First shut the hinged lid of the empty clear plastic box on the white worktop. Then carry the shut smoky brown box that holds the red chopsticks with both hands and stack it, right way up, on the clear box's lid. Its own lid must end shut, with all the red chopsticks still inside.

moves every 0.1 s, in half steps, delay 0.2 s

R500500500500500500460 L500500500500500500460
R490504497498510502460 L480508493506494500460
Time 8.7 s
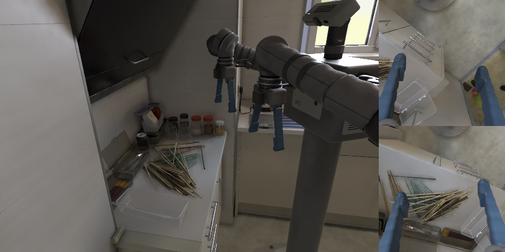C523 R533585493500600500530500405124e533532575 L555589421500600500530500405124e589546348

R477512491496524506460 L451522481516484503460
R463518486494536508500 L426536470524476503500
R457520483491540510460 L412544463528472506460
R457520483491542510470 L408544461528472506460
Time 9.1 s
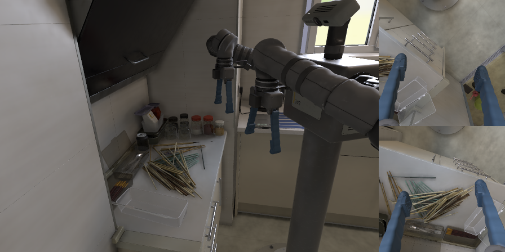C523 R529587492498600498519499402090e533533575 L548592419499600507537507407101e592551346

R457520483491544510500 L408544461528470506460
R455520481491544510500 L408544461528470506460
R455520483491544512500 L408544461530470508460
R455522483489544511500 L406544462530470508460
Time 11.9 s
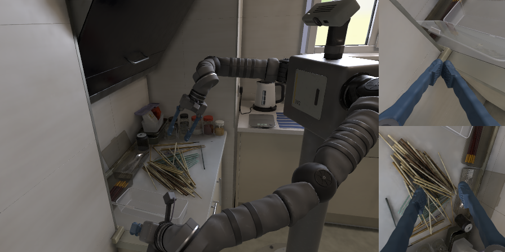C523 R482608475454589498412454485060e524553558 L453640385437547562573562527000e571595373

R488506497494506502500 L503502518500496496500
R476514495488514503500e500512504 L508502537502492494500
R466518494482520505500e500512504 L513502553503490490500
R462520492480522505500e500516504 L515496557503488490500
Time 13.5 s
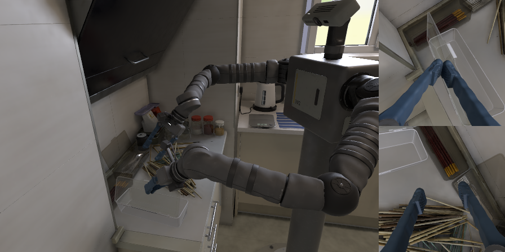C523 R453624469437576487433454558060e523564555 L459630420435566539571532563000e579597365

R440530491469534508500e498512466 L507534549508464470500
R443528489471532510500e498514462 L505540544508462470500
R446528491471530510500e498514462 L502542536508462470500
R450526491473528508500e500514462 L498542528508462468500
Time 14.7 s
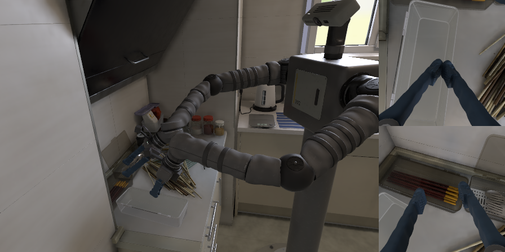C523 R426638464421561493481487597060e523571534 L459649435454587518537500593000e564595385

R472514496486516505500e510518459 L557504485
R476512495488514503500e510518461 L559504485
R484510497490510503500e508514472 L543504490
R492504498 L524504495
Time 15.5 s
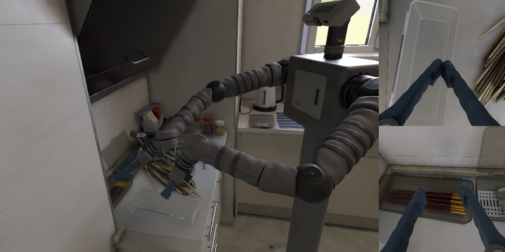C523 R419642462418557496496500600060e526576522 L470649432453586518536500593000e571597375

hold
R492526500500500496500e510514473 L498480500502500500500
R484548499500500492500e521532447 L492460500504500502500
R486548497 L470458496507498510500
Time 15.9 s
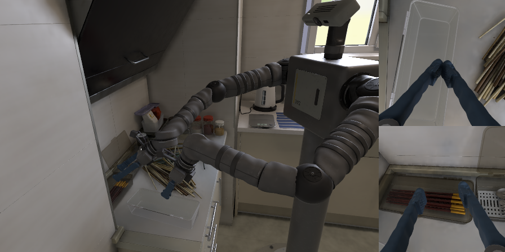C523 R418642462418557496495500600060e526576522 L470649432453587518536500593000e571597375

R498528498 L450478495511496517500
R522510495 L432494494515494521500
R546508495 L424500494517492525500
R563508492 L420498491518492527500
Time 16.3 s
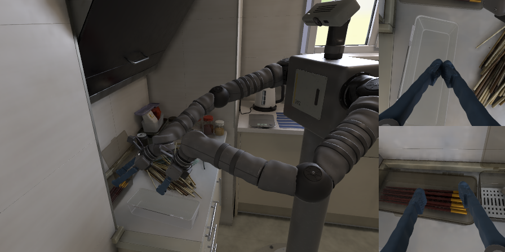C523 R417649462420560496495500600060e528581515 L465643432448583521535498594000e570596375

R567508492 L422500491518492527540
R550506495 L422500491518492527540
R532500498500500496521 L426502492517492525540
R518486501 L430500492517492525540
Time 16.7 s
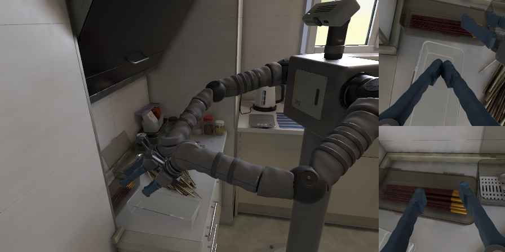C523 R426649461419559496495500600060e525576522 L451643431436572527531492595000e570602380

R512472505496498494500 L434500492515494523540
R514470509489496487500 L442498495515494521540
R519480517483494479500 L448500493513494519540
R525492521476492471500 L454502495511494517540
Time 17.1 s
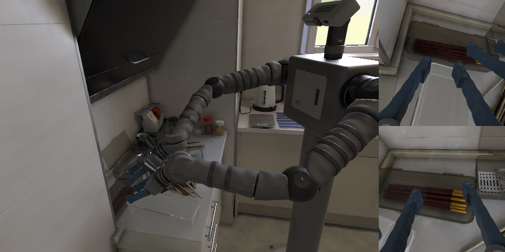C523 R429646461421561495495501600080e524572526 L440643429426560531529487595046e569606386

R531496526472490468500 L458500496509494515540
R533500526470488466500 L458500496509494515529
R533500526472488468500 L462498496507496514500
R523500517479492477500 L472500494505496510500
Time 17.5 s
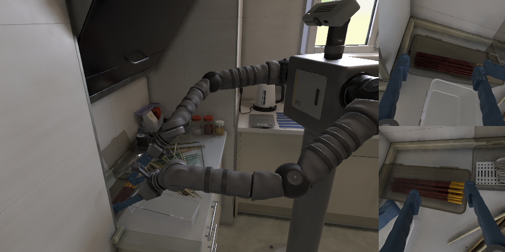C523 R434645465432571483492516598081e522569538 L432643428420551532527484595123e567607392

hold
hold
hold
hold
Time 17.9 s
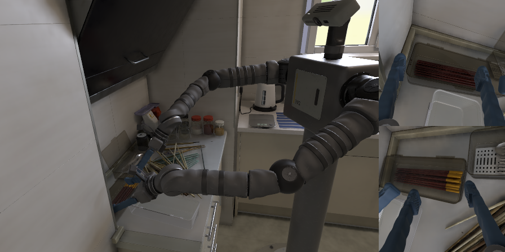C523 R437645467442577472490528596081e523569549 L427643428417545532527482595124e564607397

R494514500 L494514500500502500500
R488528499500502500500 L488528499500504500500
R484540499500504500500 L484540499
R484540499 L484540499500504500500
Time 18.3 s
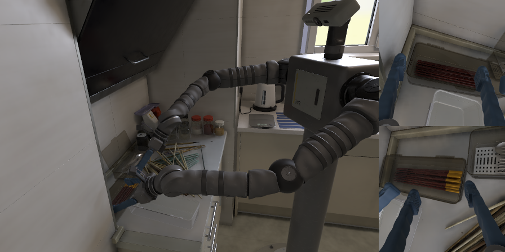C523 R436647467443577472491528596081e523570549 L427645428417545533527482594124e563606399

R488530495 L490528503
R493516490 L496516508
R495506488 L501506512
R497498486 L503498512
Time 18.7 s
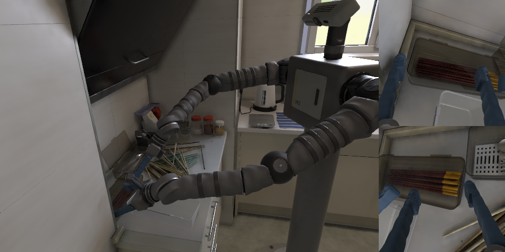C523 R434652467442577473492528596081e523574546 L425650428418545534529482594124e560604404

R497482490e497484490 L503484512
R501464488 L501466510
R503442488 L501444510
R505426490 L501428510
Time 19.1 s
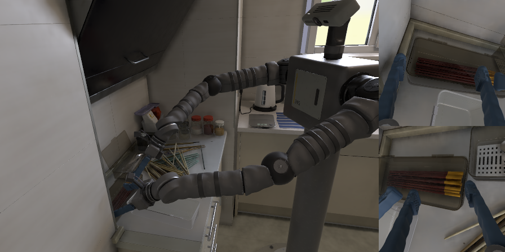C523 R433651466442577474493528596082e523574543 L425649428417545533529483594124e561604404

R505414490 L503416510
R505414490 L503414510
R505438490 L503436510
R503464490 L501464510
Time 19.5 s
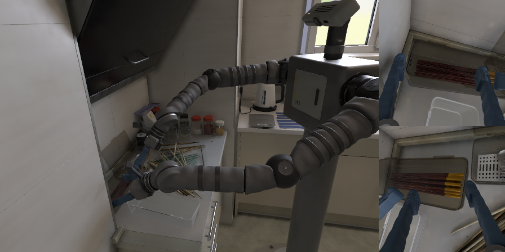C523 R434639466442577474493528596083e522567545 L425638428417545533528483594124e562603398

hold
hold
L501496510
hold
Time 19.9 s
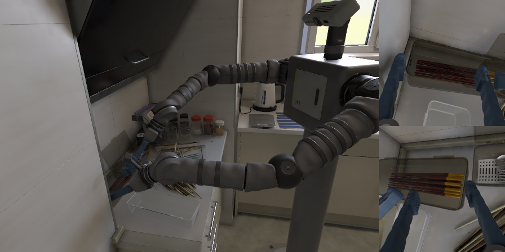C523 R434633466442577474493528596083e522563547 L425632428417546533528483594124e562601395

R521498487498504500500 L514496509502506500500
R555496481498512500500 L536496504502514500500
R584494471500520500500 L556494499502522500500
R600494466500524502500 L566494498500528500500
R602494462500526502500e500464472 L568496496500532500500
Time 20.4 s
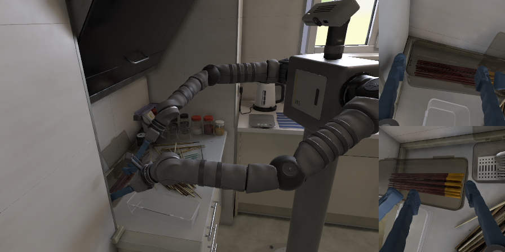C523 R437633465441577475497528596083e522562547 L427632428418545536531482593124e563601392

R605496458500528500500 L568496494502534500500
R603496452500528500500 L569498490502536500500
R599498448500528500500 L567498488502536500500
R596498441500528500500 L563498484502534500500
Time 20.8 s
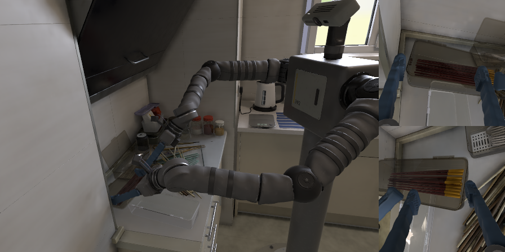C523 R454633461438577485512528595083e522556544 L438631425425546548545483588124e570604382

R590498435500528500500 L561500478502534500500
R586500427500526500500 L558502471502532498500
R581502423500526502500 L556504467502532498500
R577504420500526502500e531492380 L554506463502532498500
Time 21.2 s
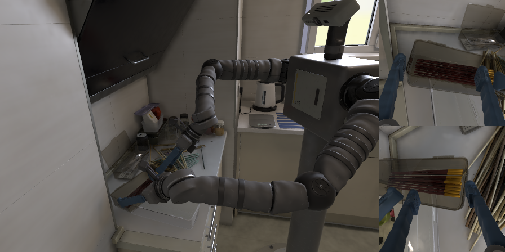C523 R470633452436577497530528591083e523553532 L448631420435545561561483578124e574603375

R575508418500524502500e541488374 L554510461502532500500
R558512429500518502500e538494394 L546514469502526500500
R535518454500510500500 L529518486
R511516477 L516520501
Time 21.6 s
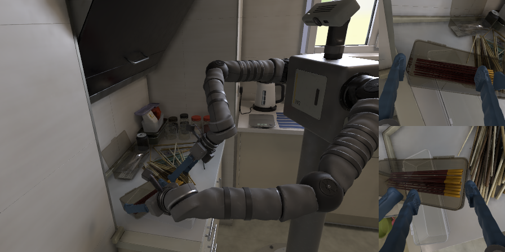C523 R484634440437577508545528585083e527552512 L457633413447546571573483566124e575601372

R499512490
R500504496498498502540 L500510506
R506500502498496502540 L490506497
R508486506500492502540 L484490495500496494500
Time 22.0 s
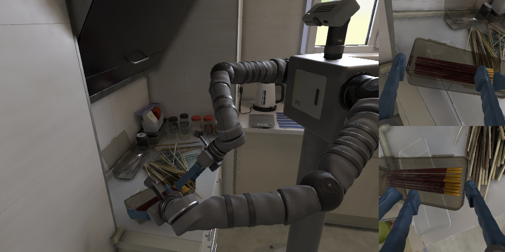C523 R489637435438577512550527582083e531553504 L460635409451545574577483561124e575600371

R504464508502484500540 L484466493497484488500
R500452506506476500540 L488456497495472484500
R496458502508470498540 L492462502493464482500
R494474502508468498540 L496476504493460480500e530502468
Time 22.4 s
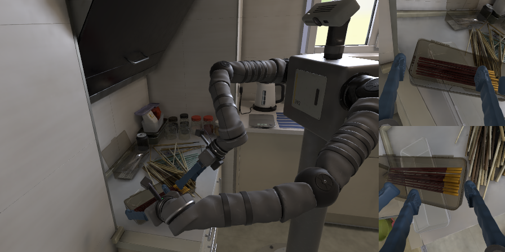C523 R490635436437577510546528584081e530551506 L458634409450547573575481563124e573598372

R492486502508466498500 L496488506493460480500
R492492502508466498500 L496494506493458478500
R492496502508464500500 L494496504493458478500
R494496502508464500500 L494496504493458478500
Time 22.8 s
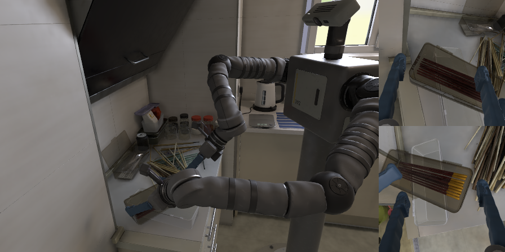C523 R489630436436577501530523592121e528546512 L457629409442556559557476579124e578598366

R492496502508464500500 L496498504493458478500
R492496502510466499500 L496498504493458478500
R492496502510466499500 L496498504493458478500
R494498502508466498500 L496500504491458477500
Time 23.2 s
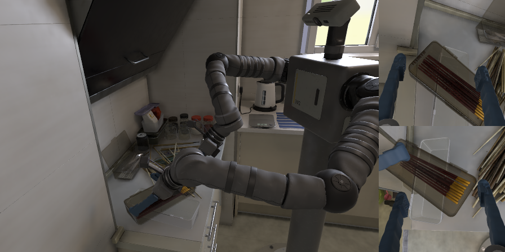C523 R488629436437577492510519598124e527545518 L456628410438566541533474591124e578594365

R494502502508464498500 L496504504491458477500
R494504502508464498500 L496506506491458477500
R494508502508464498500 L496508504491458477500
R494508502508466500500 L498510504491458477500
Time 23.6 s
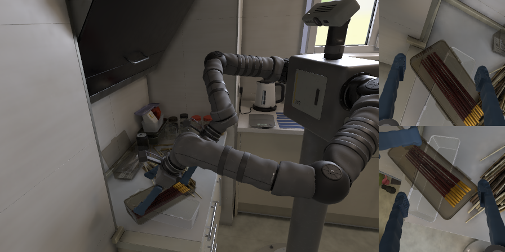C523 R486628437440578483489513599124e525544524 L456629411439576523506476597124e573589367

R492508502508466500500 L500510504491458477500
R494508500508466498500e496498526 L500510506493458476500e451444551
R494508502508464498500 L500508506491458477500e449434555
R494508502508464498500 L498508504491458477500e448432565
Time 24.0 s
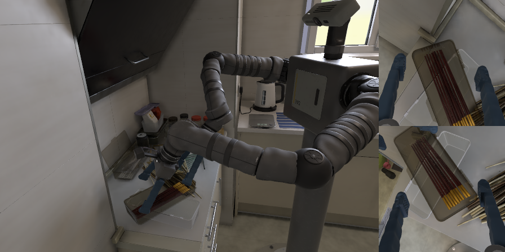C523 R485630437444579475469508595124e524545530 L455630412446584505479481596124e566584374

R494508502508466500500 L500508504491458477500e452440575
R494510502508466500500 L500508504491458477500e453452587
R494510502508464498500 L500508504491458477500
R496508502506470498500 L500506504493466482500
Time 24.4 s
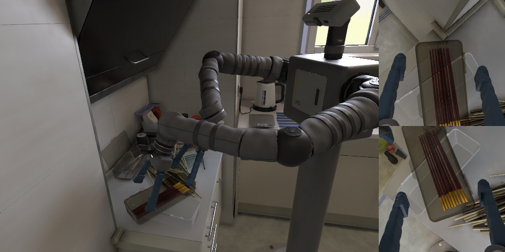C523 R484631437451581468450503587124e524545534 L455632413459591489454490588124e557574384

R496504502 L500504504497480488500
hold
hold
hold
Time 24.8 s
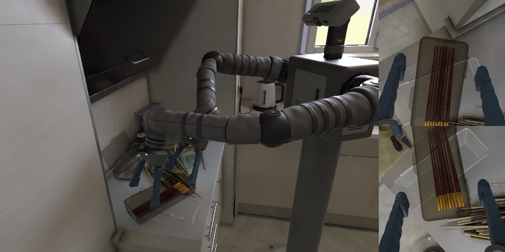C523 R483633437457583464436500577124e523545537 L455633413473594479436499577124e551569399

hold
R500522500 L500522500
R500544502 L500544502
R500562502502500500500 L500564502
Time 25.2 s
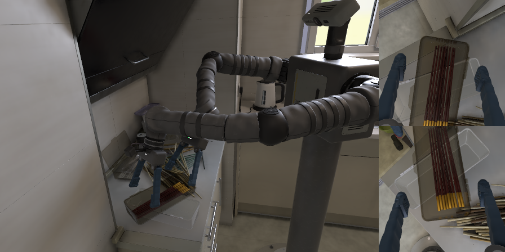C523 R483633437457583463435500576124e523545537 L455633413474594478435500576124e551569400

R500564502 L500562504
R500544502 L500546504
R500524502
L500508500
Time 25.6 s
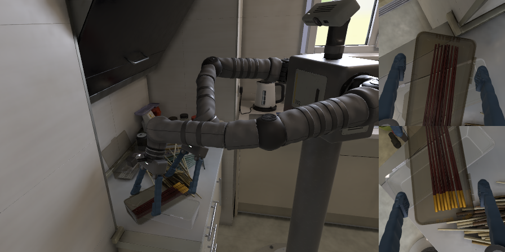C523 R483643438458583464435500576124e523551536 L455643414474594478435500576124e551573402

R502502500500500500480 L500500500500500500480
hold
hold
hold
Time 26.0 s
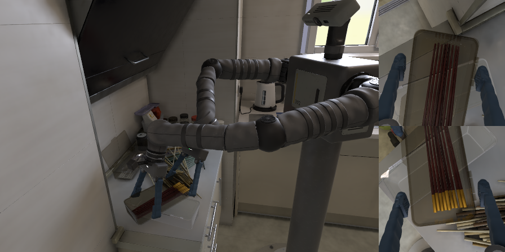C523 R483644438457583464435500576124e523553535 L455645414474594478435500576124e551575403

hold
hold
hold
R500500500500500500496 Le498488498
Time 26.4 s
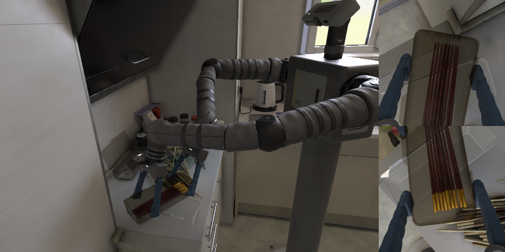C523 R483644438457583464435500576107e523553535 L455645414474594478435500576106e551575403

Le496474500
Le496464500
Le496462504
R500500500 Le496460506
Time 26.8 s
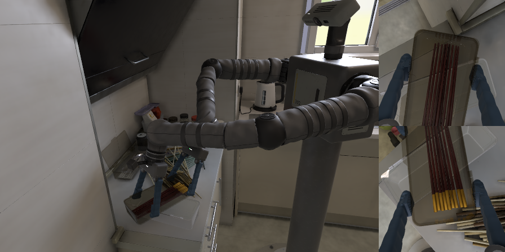C523 R483644438457583464435500576107e522553535 L455645414474594478436500576106e551573403

Le495460510
Le495462514
Le495464516
Le495464518
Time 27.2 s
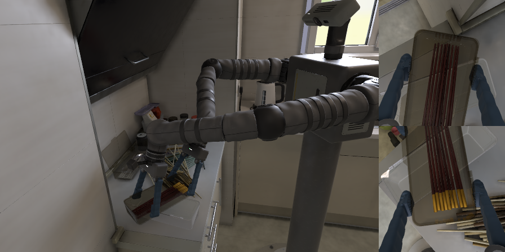C523 R483644438457583464435500576107e522553535 L455645414474594478435500576106e550567403

R500496500500502500500 L500498500498502500500
R502490496500506500500 L498492502498506500500
R504488492500514500500 L496488506498514500500
R507488486500524500500 L493488512500524500500
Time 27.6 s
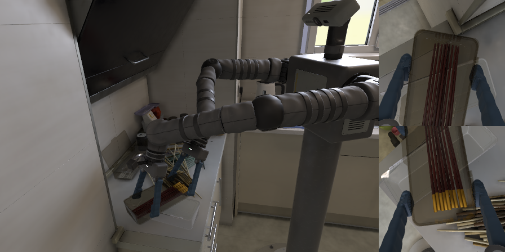C523 R483644438457583464436500576107e522553535 L455645414473594478436500577106e549561406

R511492481500534500500e507488446 L491492516500532500500
R511496477500540500500 L489496521500540500500
R511498475500544500500 L489498523500542500500
R510498473500546500500 L490498525500544500500
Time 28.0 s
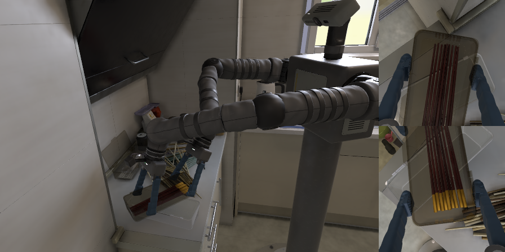C523 R485642435452583472450500587107e524551528 L453643416470594483450500587106e549559404

R508498472500546500500 L492498526500544500500
R506500472500546500500 L492498526500546500500
R504500472500546500500 L494500528500546500500
R502500472500546500500 L496500528500546500500
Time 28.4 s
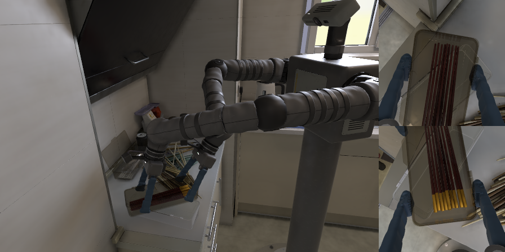C523 R487642431446583484472500596107e526551518 L451643420467594490471500596106e550560403

R500500470500544500500 L498500526502544500500
R498500470500544500500 L500500526502544500500
R496500470500544500500 L502502526502544500500
R494500472500546500500 L504502526500546500500e502498492
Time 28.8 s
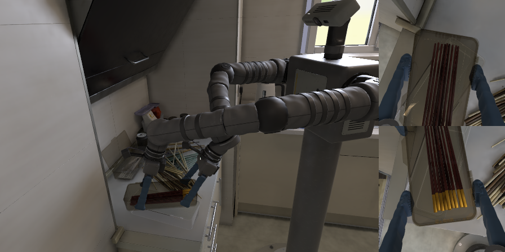C523 R488642426444583499498500600107e531554504 L451643425466594499498500600106e550561402

R494502474500540500500 L507502524500540500500e500494496
R493502478500534502500 L505500520500534500500e500492498
R498496470498524502500e537560454 L505500516502528500500e500496498
R495500480498522502500e530590472 L505502514502524500500e500498498
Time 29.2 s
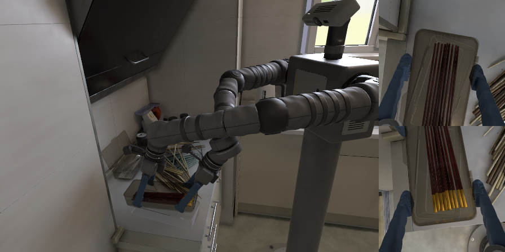C523 R487642421446583514524499597107e539558490 L451643429467594507523500597106e550561401

R498510492500516500500e519586487 L503506510502518500500
R498518502e510560497 L502510508
R500514504e502530502 L500510504
hold
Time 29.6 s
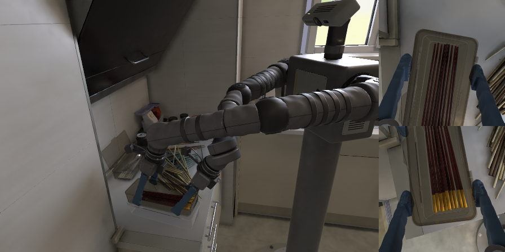C523 R487643418448583520536500593107e545570483 L452644431468594512536500593106e550561401

hold
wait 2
R500500500500502500517 L500504498500500500519
hold
hold
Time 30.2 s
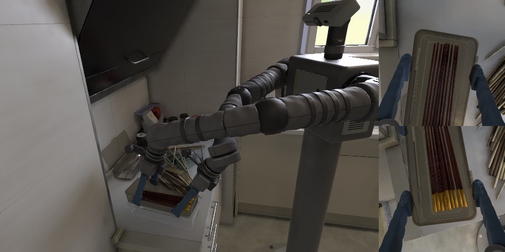C523 R487644418448583520536500593107e545574483 L452644432468594513537500593105e550561401

R500500500
hold
L500500500
R502488500 L500488500
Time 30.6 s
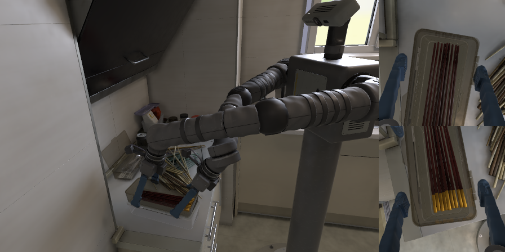C523 R486644418448583521537500593124e545574483 L452645432468594513537500593124e550562401

R506468496e492470506 L502466500
R512444495e488446503 L506442498e505450486
R518428493e490430501 L512426495e509434482
R525420491 L516414493e513426479
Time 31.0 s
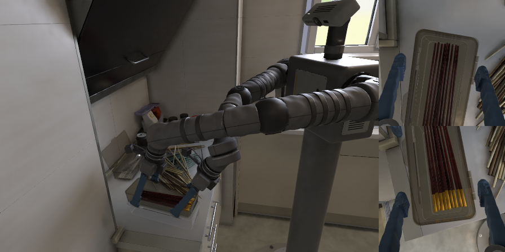C523 R487642418448583521537500593124e545573483 L452643432468594513537500593124e550560400

R529416490500500498500 L519408491e515422477
R533412488 L521404491e519420481
R533410486 L522402493e521420485
R529426488 L518420493e519434491
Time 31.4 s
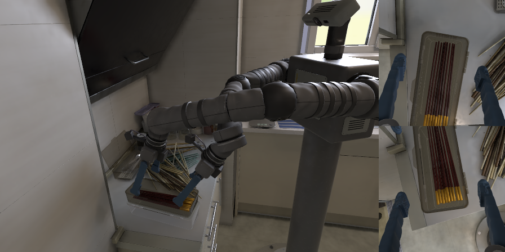C523 R491629417447583521537500593124e543561483 L454629430468594513537500593124e552548397

R518454493 L512452497
hold
L500496500
hold
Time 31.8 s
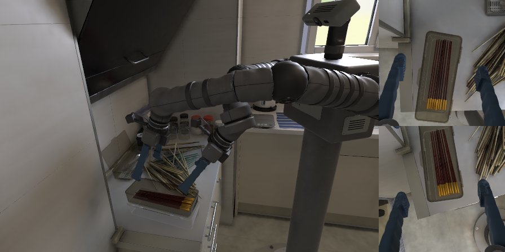C523 R495616415448583520537500593124e544552483 L457615429468594513537500593124e556537395

hold
hold
hold
hold
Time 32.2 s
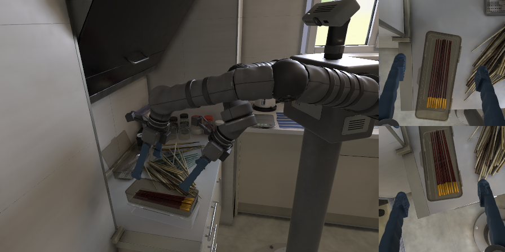C523 R496616415448583521537500593124e544552483 L457615429468594513537500593124e556536395

hold
hold
hold
hold
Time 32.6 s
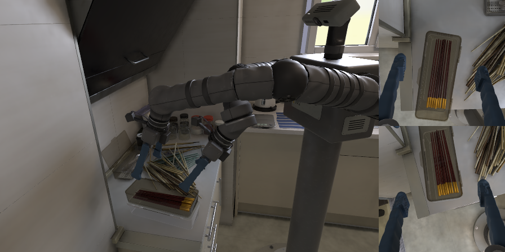C523 R496616415448583521537500593124e544552483 L457615429468594513537500593124e556536395

done
